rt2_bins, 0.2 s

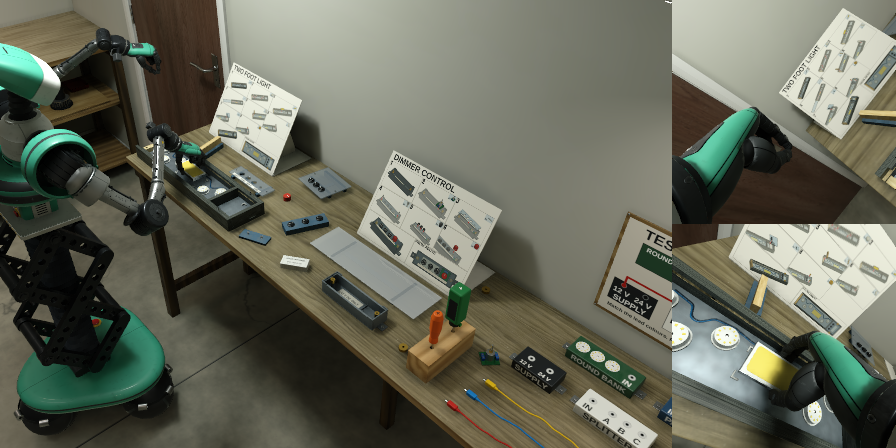R 508 -57 930, 0 2 -100, 100 -1 0, 51, tips 15 14 124, 23 80 126, 6 80 125, -10 43 56, -22 42 51. L 598 272 1165, 35 3 -94, -88 36 -32, 0, tips 13 -41 123, 18 -52 125, 6 -44 67, -10 -42 60, -21 -40 55. Base. Camera -429 -1843 2232, 53 57 -62, 74 -67 2

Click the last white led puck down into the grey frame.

0 128 129 119 128 128 128 160 128 128 128 128 128 128 128 128 128 128 128 128 128 128 128 128 128 128 128 128 128 254 128 128 128 128 128 128 128 128 128 128 128 128 128 128 128 128 128 128
